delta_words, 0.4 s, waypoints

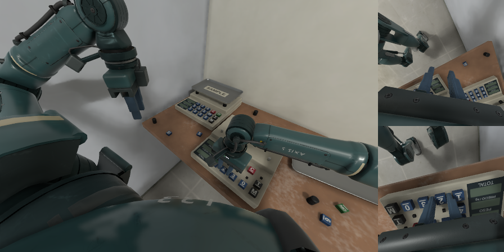R 131 438 225, 0 100 1, -72 0 69, 26. L -142 216 285, 0 100 -2, -7 2 100, 32. Base. Camera 495, 0 70 72, 100 0 0

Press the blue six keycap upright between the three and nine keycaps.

R right 1 up 12 near 1 cw 1 open 6 L right 0
